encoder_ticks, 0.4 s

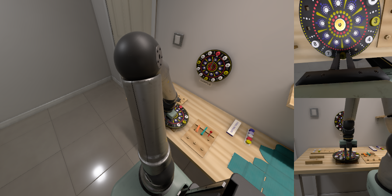R joints -1 17 -61 142 28 33 5, 210 -249 60, -1 0 -100, -100 -3 1, 19. Torso joints 460. Base. Camera -7 97 673, 53 -46 -72, -66 -76 0
2038,2241,1353,3666,2363,2421,2107,19,460,0,0,2048

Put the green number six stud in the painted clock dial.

2050,2248,1366,3668,2374,2414,2095,0,460,0,0,2048
